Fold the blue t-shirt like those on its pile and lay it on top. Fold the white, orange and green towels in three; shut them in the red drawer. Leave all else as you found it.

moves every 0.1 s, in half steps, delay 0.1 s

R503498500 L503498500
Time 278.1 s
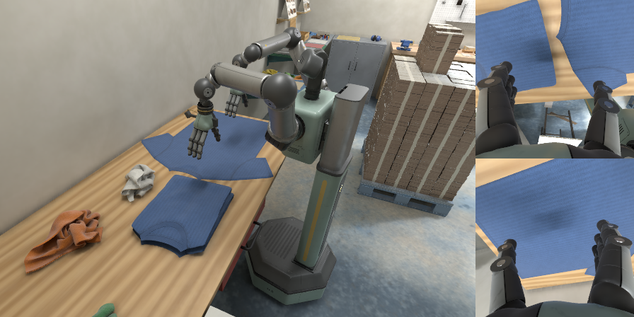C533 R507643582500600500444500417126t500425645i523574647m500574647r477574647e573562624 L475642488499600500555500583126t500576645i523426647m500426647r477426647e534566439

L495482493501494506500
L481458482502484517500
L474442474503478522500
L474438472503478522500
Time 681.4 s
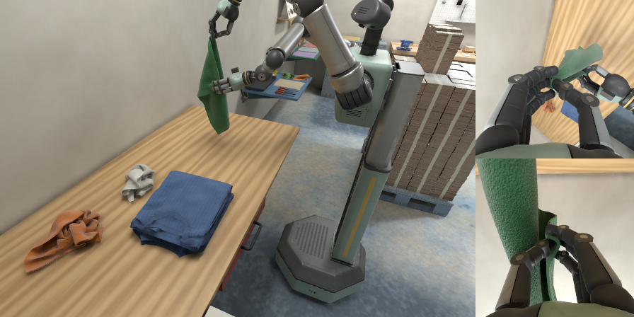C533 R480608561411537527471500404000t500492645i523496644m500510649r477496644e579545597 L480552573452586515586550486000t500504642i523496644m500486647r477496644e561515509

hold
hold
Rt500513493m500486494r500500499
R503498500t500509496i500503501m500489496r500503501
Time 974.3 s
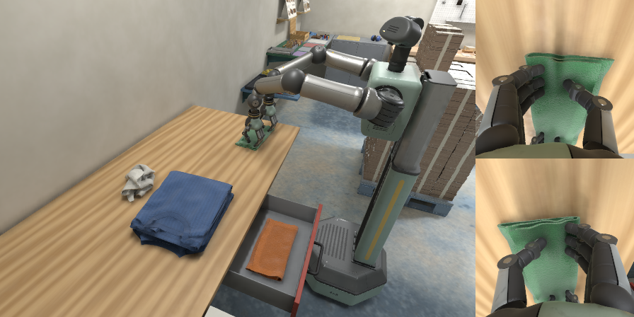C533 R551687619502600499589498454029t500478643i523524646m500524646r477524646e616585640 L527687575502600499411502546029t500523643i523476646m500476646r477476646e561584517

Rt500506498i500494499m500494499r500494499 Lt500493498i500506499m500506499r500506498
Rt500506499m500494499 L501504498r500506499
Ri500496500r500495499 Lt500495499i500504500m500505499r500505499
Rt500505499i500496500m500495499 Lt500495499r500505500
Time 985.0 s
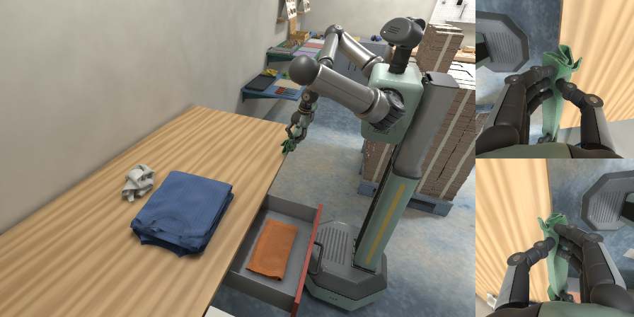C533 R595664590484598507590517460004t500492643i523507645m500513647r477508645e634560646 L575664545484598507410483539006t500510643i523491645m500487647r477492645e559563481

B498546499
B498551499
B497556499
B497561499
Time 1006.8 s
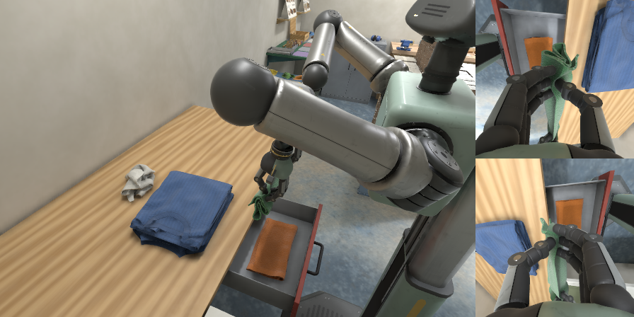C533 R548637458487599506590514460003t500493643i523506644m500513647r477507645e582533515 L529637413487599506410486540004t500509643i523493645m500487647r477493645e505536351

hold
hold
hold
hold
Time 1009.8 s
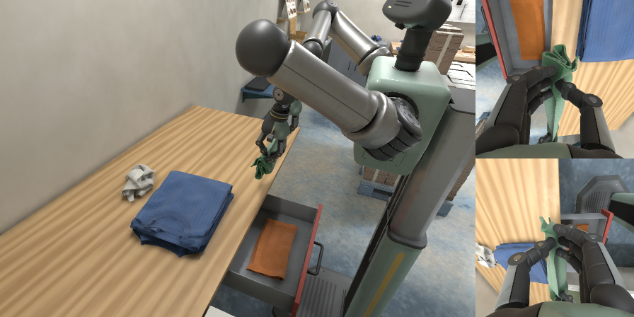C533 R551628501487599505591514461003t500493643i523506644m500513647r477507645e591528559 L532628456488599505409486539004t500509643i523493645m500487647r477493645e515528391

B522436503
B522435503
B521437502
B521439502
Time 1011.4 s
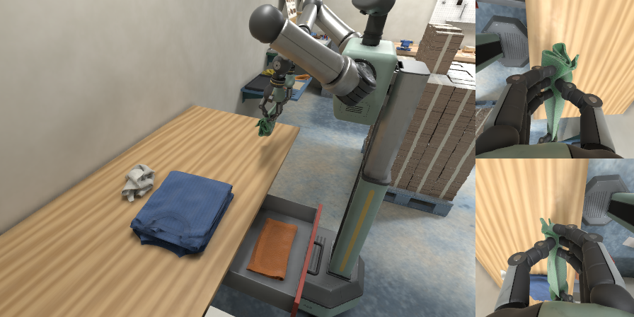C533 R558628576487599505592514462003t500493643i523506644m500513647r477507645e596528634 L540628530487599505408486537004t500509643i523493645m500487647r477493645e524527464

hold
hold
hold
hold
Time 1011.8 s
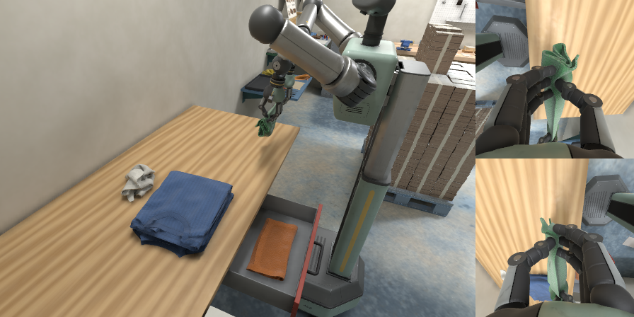C533 R558628576487599505592514462003t500493643i523506644m500513647r477507645e596528634 L539628530487599505408486537004t500509643i523493645m500487647r477493645e524527465

hold
R493516502502500504500 L490518503502500504500
R481536508503502505500 L480536509503502505500
R476544511503502505500 L473544514503502505500
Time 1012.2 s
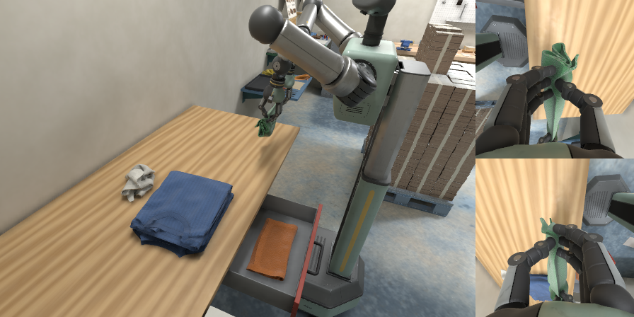C533 R557630576486599505591515463003t500493643i523506644m500513647r477507645e596529634 L539630531486599506408485537004t500509643i523493645m500487647r477493645e523528465

R474542513502502507500 L470542515502502507500
R476540511504502508500 L473540512504502508500
R477538510505502509500 L473538512505502509500
R474536510504500511500 L473538512506502512500
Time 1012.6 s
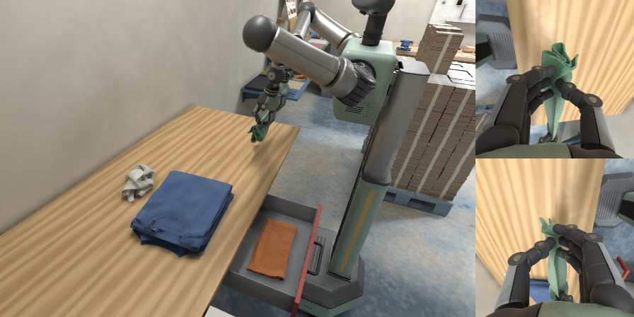C533 R551639579482598508590520461003t500493643i523506644m500513647r477507645e590535633 L532639534482598508410480538004t500509643i523493645m500487647r477493645e520535469

R470538512504500511500 L470538512506500512500e491524518
R469538513504500511500 L468536515506500512500
R468536515506500512500e484522495 L468536515504500511500
R468534515506500512500 L468534515504500511500
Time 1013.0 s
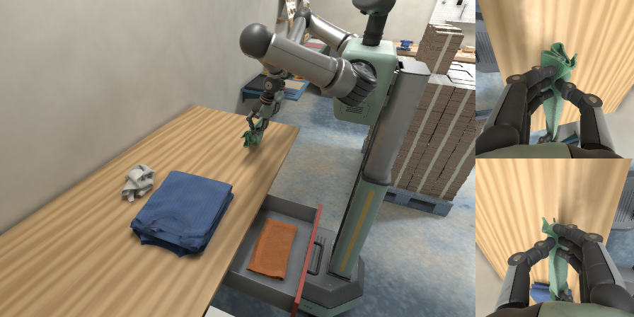C533 R544648582474596512588528462003t500493643i523506644m500513647r477507645e586542632 L524648537474596511412471538004t500509643i523493645m500487647r477493645e517541473

R466532514506500512500 L468532515507500511500
R468532515504500511500 L469532513507500511500
R466532514504500511500 L468532515506500512500
R466532517506500512500 L466532517506500512500
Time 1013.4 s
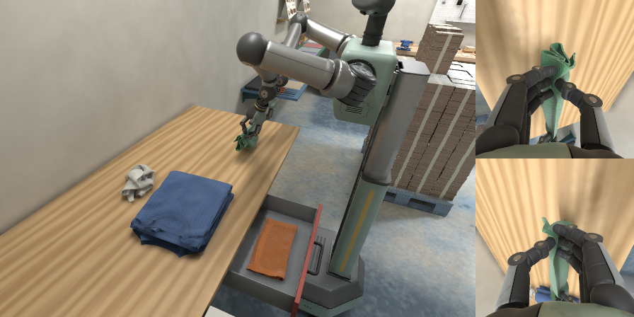C533 R536656586466593515585537463003t500492643i523506644m500513646r477507645e583547631 L516656540466593515415463537004t500509643i523493645m500487647r477493645e515547475

R465532515504500514500 L465532515506500512500
R465532515504500514500 L465532515506500512500e496524515
R465530515506498512500 L465530515506500512500e496526515
R463530517506498512500 L463528517507500513500
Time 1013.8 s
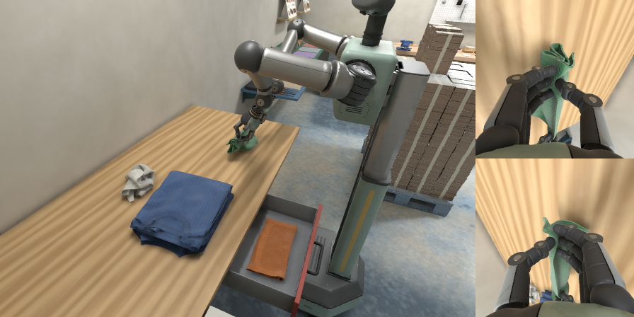C533 R527663589458589519581546464003t500492643i523506644m500513646r477507645e580554631 L508664544458589518418455536004t500509643i523493645m500488647r477493645e514553478

R465528515504500514500 L465528518507500513500e493546499
R462528516504500514500e494540501 L462528518507500513500e492554491
R461526517504500514500e499548507 L461526517506500512500e494544495
R461526517506500512500e501546506 L461526517506500512500e498534503
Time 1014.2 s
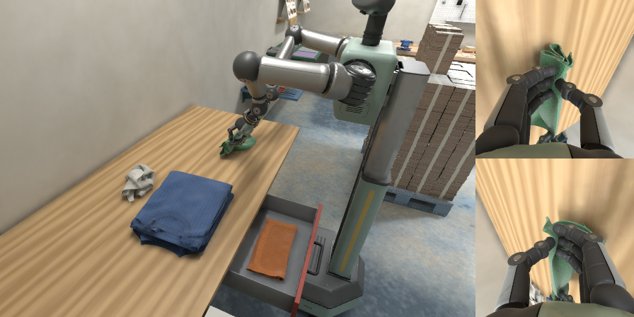C533 R518670593450584522577555467003t500492643i523506644m500513646r477507645e579561630 L499670548450584522423445533004t500509643i523493645m500488647r477493645e513562478

R461522517506500512500e501544506 L461522520506500512500e497538500
R459520519504500511500e504544508 L459520519506500512500e502544491
R461522517504500511500e502536504 L461520517505500509500m500508497e497536498
R474530510 L476528511503500505500e501528506
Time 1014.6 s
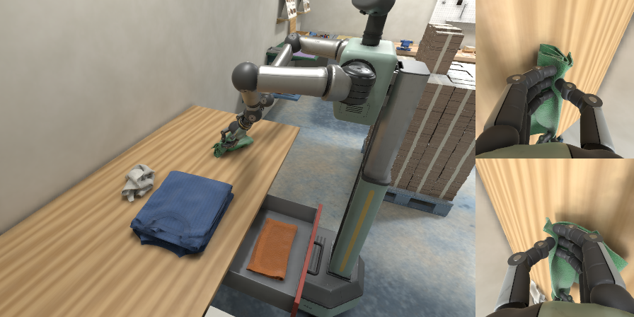C533 R509676598443578525572562469003t500492643i523506644m500513646r477506645e579571632 L489676552443578524428438531004t500509643i523493645m500488647r477493645e512571478

R489536504 L491536505e500534503
R499524502 L497526500e500528497
R503506500 Le501512498
hold
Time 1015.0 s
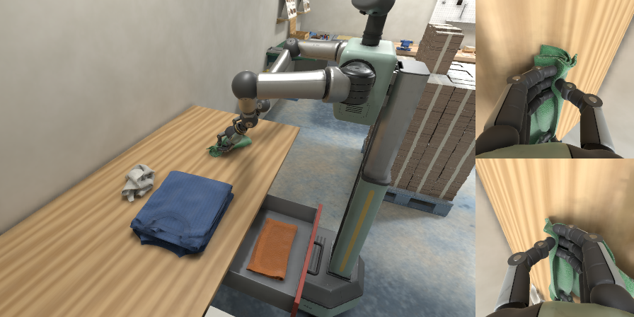C533 R504682600441576526570565470003t500492643i523506644m500513646r477506644e578576631 L485682554441576525430436530003t500509643i523494644m500488646r477494645e513577478

hold
R500500500494500488500 L502500501496500489500
R496502502490500477500i500499500 L499500502491500480500
R495500503488498473500t500505498i500500501m500493498r500499500 L496500502490500477500t500494498i500500501m500506498r500501500
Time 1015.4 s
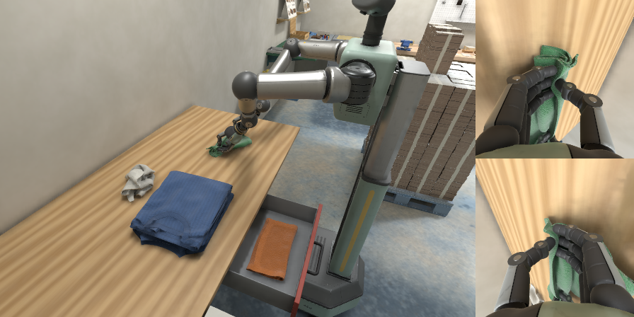C533 R505682599442577526571563469003t500492643i523506644m500513646r477506644e578575631 L485682554441577525429436531003t500509643i523494644m500488646r477494645e513577478

R497502500487498472500t500499500i500504501m500497499r500503501 L497500500489498476500t500501500i500496501m500502499r500497501
R499500502488500473500t500494502i500506502m500499500r500505502 L497498500489498476500t500505502i500494502m500499500r500494502
R499500502488500473500t500493502i500506502r500506502 L498498503490500477500
R498500503488500473500t500492502i500505501m500501500r500506501 L497500500490500477500t500506501i500495501m500498500r500493501
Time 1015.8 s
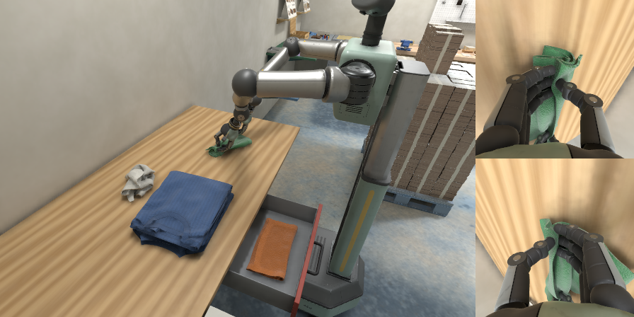C533 R504684600461591517584542465004t500491643i523509645m500513647r477509645e577574629 L484683554458589518418455534005t500511644i523491646m500488647r477491646e513575480

R496502502488500473500t500495501m500501500r500503500 L497498500490498477500
R497502500492498475500t500496500i500503500m500503500r500504500 L496500502491498480500t500507500i500495500m500496500r500492500
R497502500492500478500t500499500m500502500r500502500 L496502502492500484500t500504500i500498500m500498500r500495500
R496502502492500481500t500497500i500504500m500504500r500504500 L496502502494500485500t500507500i500495500m500495500r500492500
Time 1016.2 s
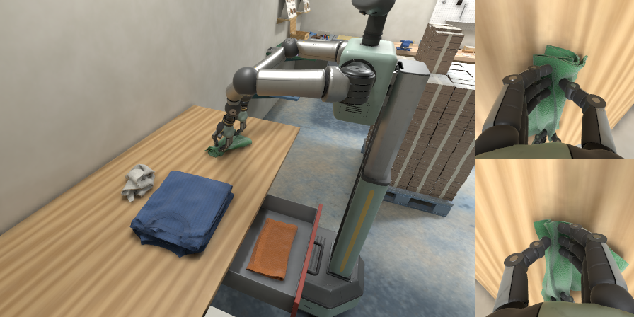C533 R503684600480598509590522463012t500484645i523514646m500513647r477513646e574575624 L483683555474596511411472536013t500517645i523487646m500486646r477486646e513575484

R498504503492500481500t500498500i500502500m500502500r500502500 L496502502494500485500m500497500
R498504503492500481500t500495500i500504500m500504500r500505500 L496502502492500484500t500507500i500492500m500494500r500491500
R496502502492500481500t500498500i500501500m500501500r500502500 L496502502492500484500i500493501m500495500r500493501
R499502502494500485500t500496500i500504500m500504500r500505500 L497502500493500487500t500506500i500491501m500492501r500491501
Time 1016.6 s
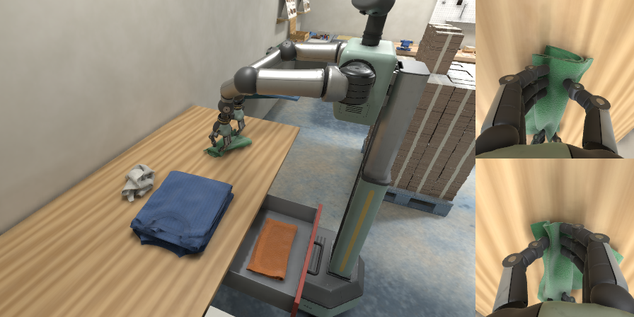C533 R502686601495600502592505462018t500482645i523517647m500517647r477516646e569577617 L482683555486599506409484537023t500523645i523482646m500483646r477480646e515576490

R499502502496500489500t500499500i500502500m500502500r500502501 L497504500494500488500t500505500i500492501m500492501r500492501
R499502502496502489500t500495500i500505500m500505500r500505501 L497504500494500488500t500505500i500492500m500492500r500492500
R499502502496502489500t500498500i500501500m500502500r500501500 L497504500494500488500t500506500i500492500m500492500r500493501
R502506504496500489500t500495500i500504500m500504500r500504500 L497504500493500487500t500506500m500493500r500493501
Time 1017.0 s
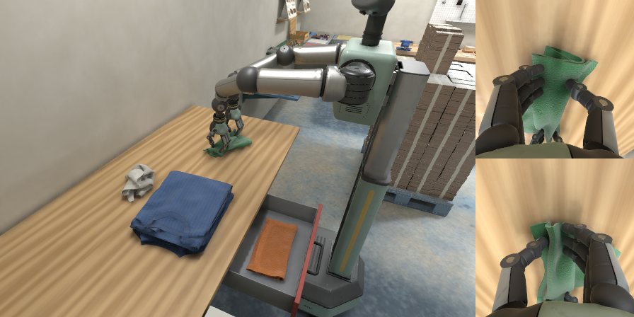C533 R501686601506600498592494462024t500479645i523520647m500520647r477520647e565581606 L481684556496600502408496538035t500528645i523474647m500475647r477473646e517578497

R500502500497500490500t500495500i500505500m500505500r500505500 L498504503494500488500r500495501
R500496497 L500502503498500493500t500497500i500502500m500501500r500500499
Rt500496500r500504500 Lt500490498i500507499m500506499r500505499
Rt500497500r500502500 Lt500485497i500509499m500509499r500509499
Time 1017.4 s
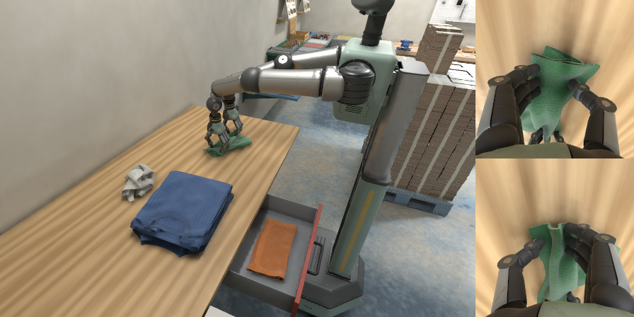C533 R500687601512599495592487462033t500474645i523525647m500525647r477525647e563588593 L480685556505600498408505538044t500531644i523469647m500470646r477469646e520580505

Rt500499500 Lm500508499
Lt500490498i500506499m500507499r500507499
Lt500495499
R510496500 Lt500498500i500503500m500504500r500503500
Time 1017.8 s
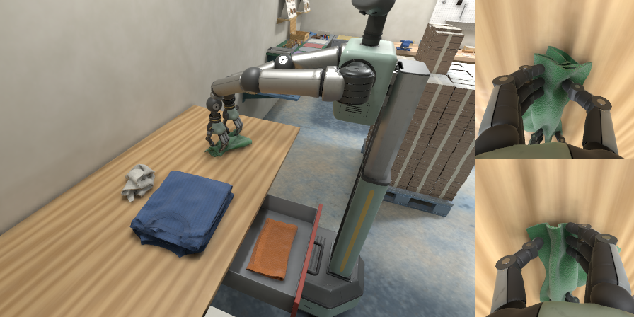C533 R500687601512599496592487462036t500472645i523526647m500526647r477526647e563588593 L480685556505600498408505538026t500520643i523476646m500476646r477475646e520581505

R511496499 Lt500501501i500501500m500502500r500502500
Lt500502501
Lr500501500
R508496499 Lm500501500
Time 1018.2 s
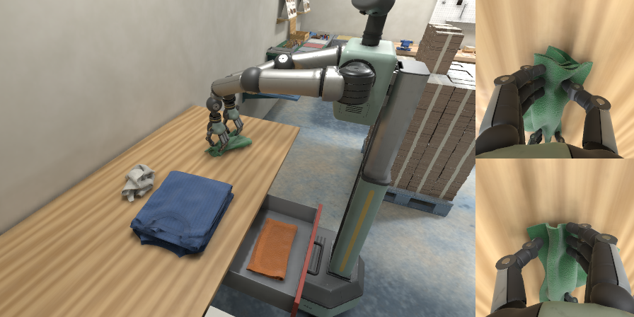C533 R500687601512599496592487462037t500472645i523526647m500526647r477526647e563587594 L480685556505600498408505538026t500521644i523477646m500477646r477476646e520581505

Lt500501501i500500501r500500501
hold
hold
hold
hold
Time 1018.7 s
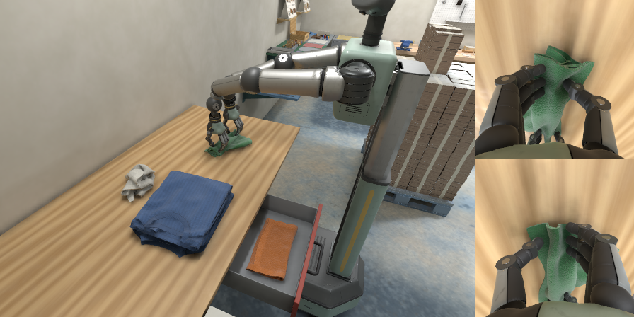C533 R501687601512599496592487462037t500472645i523526647m500526647r477526647e563587594 L480685556505600498408505538028t500523645i523477647m500477646r477476647e520580505

L502498497
Re501504506 Le502506507
Re500504513 Le502508504
Re500506513 Le502514501
R506494499e500508510 Le500516500
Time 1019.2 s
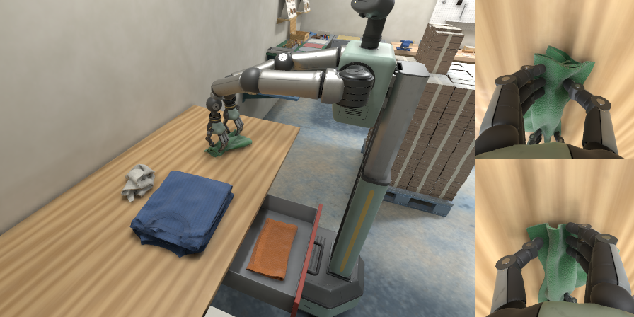C533 R501687601512599496592487462036t500472645i523526647m500526647r477526647e563586597 L480685556505600498408505538028t500523645i523477647m500477646r477476647e520581505

Re500512510 Le498518499
Re499514507 Le500516500
Re499516507 Le500518500
Re501518506 Le500520500
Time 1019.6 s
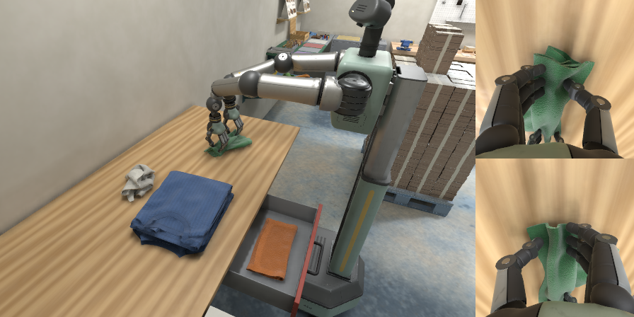C533 R501687601512599496591487462037t500472645i523526647m500526647r477526647e563587601 L480685556505600498408505538028t500523645i523477647m500477646r477476647e519583503

Re499518504 Le499520502
Re500518500 Le500518503
Re500520500 Le500518503
Re500518497 Le502520504
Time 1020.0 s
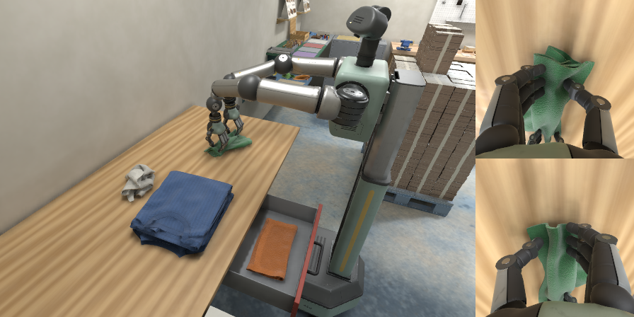C533 R501686601512599496591487462037t500472645i523526647m500526647r477526647e564590604 L480685556505600498408505538028t500523645i523477647m500477646r477476647e518586501

Re500518497 Le501518506
L502500497
R506500499e498516493 Le502514507
Re496518492
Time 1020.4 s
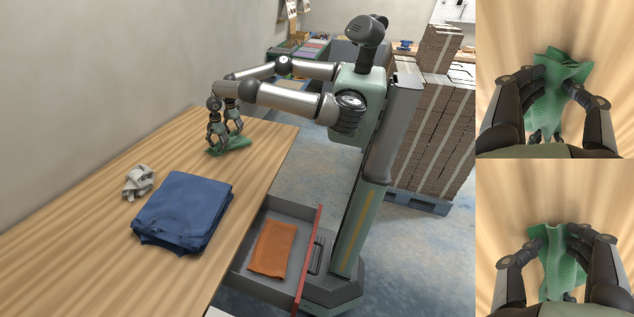C533 R501686601512599496591487462037t500472645i523526647m500526647r477526647e564592605 L480684556505600498408505538028t500523645i523477647m500477646r477476647e518589500

hold
hold
hold
hold
hold
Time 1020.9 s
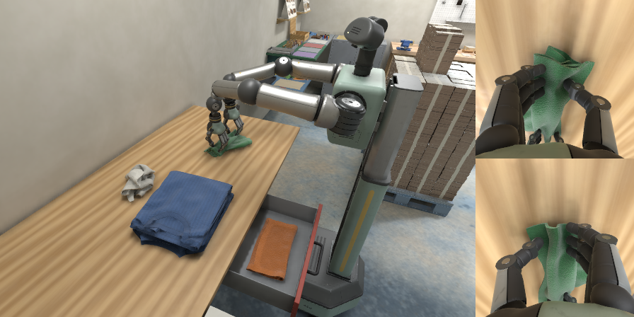C533 R501686601512599496591487462037t500472645i523526647m500526647r477526647e564593605 L480685556505600498408505538028t500523645i523477647m500477646r477476647e518589499

R507500498 L505502497 B501500500
R511500496 L509502495 B503500500
R515500494 L513500493 B506500500
R519500492 L517500491 B509500500
R522498492 L523502490 B511500500
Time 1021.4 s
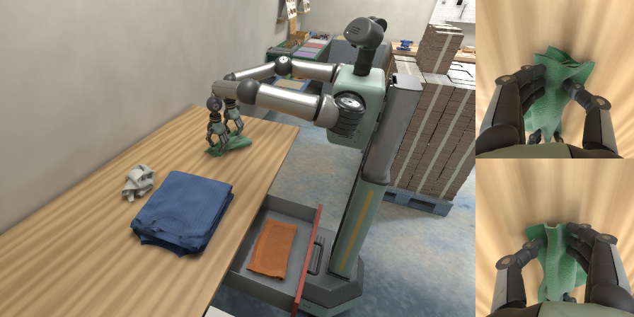C533 R501687601512599496591487462037t500472645i523526647m500526647r477526647e564593608 L480684556505600499408505538028t500523645i523477647m500478646r477477647e516589498

R526498490 L524502489 B512500500
R529498490 L528500487 B513500500
R531498487 L530498485 B514500500
R531498487 L528500487 B515500500
